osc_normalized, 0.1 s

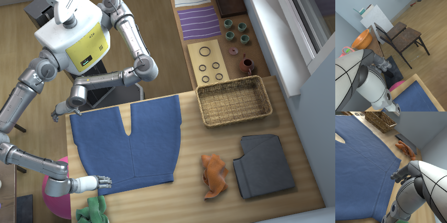R 590 -452 102, 5 6 -100, 60 79 8, 104, tips 9 -10 133, 25 112 135, 6 113 135, -11 113 131. L 211 -305 106, 2 -7 -100, 64 77 -4, 104, tips 9 10 133, 25 -112 135, 6 -113 135, -11 -113 131. Base. Camera 1029 -346 1534, -28 26 -92, 74 67 -4

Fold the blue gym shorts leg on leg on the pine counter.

[0.000, 0.000, 0.000, 0.000, 0.000, 0.000, -1.00, 0.000, 0.000, 0.000, 0.000, 0.000, 0.000, 0.000, 0.000, 0.000, 0.000, 0.000, 0.000, -0.016, 0.006, -0.005, 0.029, 0.003, 0.017, -1.00, 0.000, 0.000, 0.000, 0.000, 0.000, 0.000, 0.000, 0.000, 0.000, 0.000, 0.000, 0.000, 0.000, 0.000, 0.000]
